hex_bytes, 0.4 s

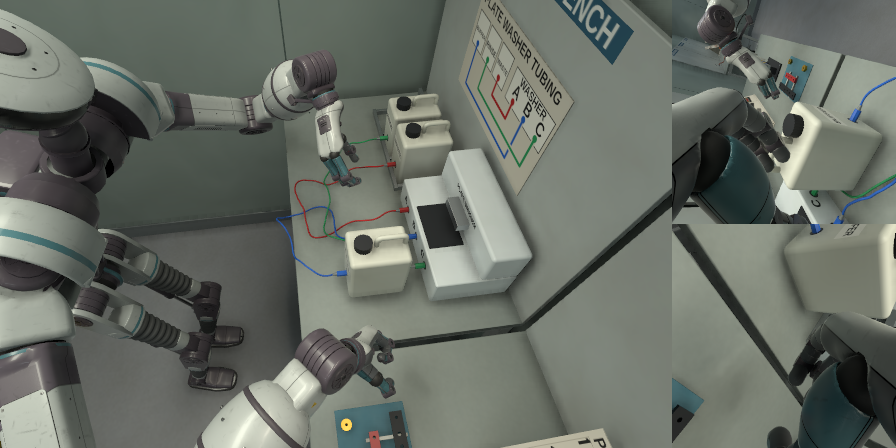R 115 885 213, 67 68 -31, 6 37 93, 31, tips 24 23 135, 24 94 137, 9 55 92. L 35 747 681, 55 83 -7, 11 0 99, 60, tips 22 -18 153, 30 -98 154, 6 -98 155. Base. Camera 1894, -1 83 56, 100 1 0

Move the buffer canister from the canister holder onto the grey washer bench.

800800800800800800BD9800800800800800800800800800918B8B72C8008008007EE800800800800800800800800800800800800
